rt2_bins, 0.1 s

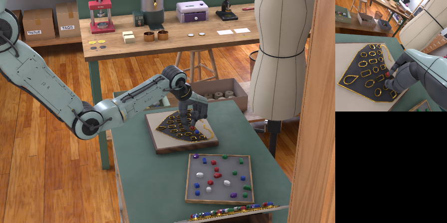R 704 169 59, -6 -3 -100, 91 41 -7, 9, tips 19 35 148, 21 73 149, 7 53 90, -13 48 80. Camera 53 -1232 993, 32 81 -49, 92 -39 -3

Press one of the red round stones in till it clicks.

0 128 128 131 128 128 128 231 128 129 128 129 126 128 128 128 128 128 128 128
